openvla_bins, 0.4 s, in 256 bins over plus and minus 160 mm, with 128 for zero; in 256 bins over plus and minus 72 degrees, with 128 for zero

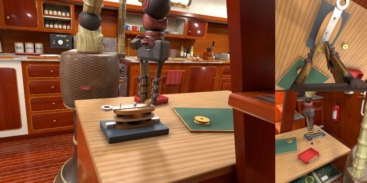R 39 16 618, -6 97 24, -76 -20 62, 24. Base. Camera 285, 6 -97 -25

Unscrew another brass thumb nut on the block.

128 128 128 133 43 107 66 128 128 128
